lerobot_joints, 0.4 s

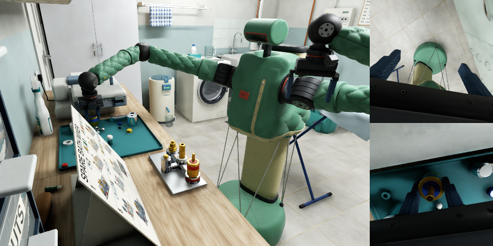R joints 114 57 -120 92 -85 88 -45, 811 -506 905, -5 -18 -98, -97 25 0, 41. L joints 131 78 -90 136 -54 110 -85, 416 360 1157, -1 0 -100, 50 -86 0, 110. Torso joints 527. Base. Camera 1227 622 1384, -63 -66 -41, -73 68 2
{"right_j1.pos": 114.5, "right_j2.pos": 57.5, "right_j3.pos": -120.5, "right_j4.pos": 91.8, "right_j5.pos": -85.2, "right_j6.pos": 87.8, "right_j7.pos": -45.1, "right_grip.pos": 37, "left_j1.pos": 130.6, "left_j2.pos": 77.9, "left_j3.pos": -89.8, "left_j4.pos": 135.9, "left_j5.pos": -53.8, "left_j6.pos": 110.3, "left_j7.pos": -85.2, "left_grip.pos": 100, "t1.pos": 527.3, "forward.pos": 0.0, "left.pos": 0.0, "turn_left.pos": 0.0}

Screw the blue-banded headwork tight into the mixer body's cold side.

{"right_j1.pos": 117.7, "right_j2.pos": 56.5, "right_j3.pos": -119.4, "right_j4.pos": 94.6, "right_j5.pos": -83.8, "right_j6.pos": 90.3, "right_j7.pos": -47.8, "right_grip.pos": 1, "left_j1.pos": 130.6, "left_j2.pos": 78.0, "left_j3.pos": -89.8, "left_j4.pos": 136.0, "left_j5.pos": -53.9, "left_j6.pos": 110.2, "left_j7.pos": -85.2, "left_grip.pos": 100, "t1.pos": 528.4, "forward.pos": 0.0, "left.pos": 0.0, "turn_left.pos": 0.0}
